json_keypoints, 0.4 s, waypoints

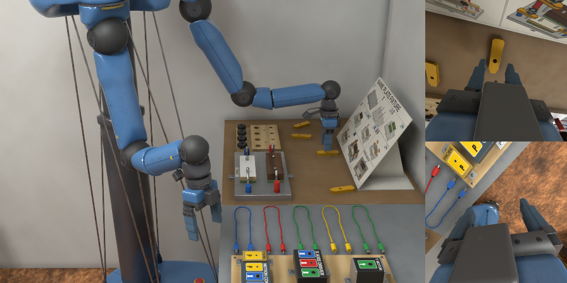R 476 -329 139, 13 -4 -99, -4 -100 4, 94. L 490 471 45, 0 0 -100, 54 -84 0, 42. Base. Camera 1168 -1279 964, -51 74 -44, 83 56 -3
{"right": {"points": [459.5, -324.1, 257.4, 478.0, -272.0, 136.6, 473.3, -385.9, 140.6]}, "left": {"points": [490.5, 470.9, 164.8, 507.0, 444.4, 44.8, 473.0, 496.8, 44.8]}, "base": [0.0, 0.0, 0.000]}

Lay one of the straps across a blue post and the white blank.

{"right": {"points": [459.2, -324.7, 257.4, 477.7, -272.6, 136.6, 473.0, -386.5, 140.6]}, "left": {"points": [490.4, 474.3, 136.0, 508.0, 448.1, 16.1, 473.0, 499.8, 15.9]}, "base": [-0.1, 0.1, 0.000]}
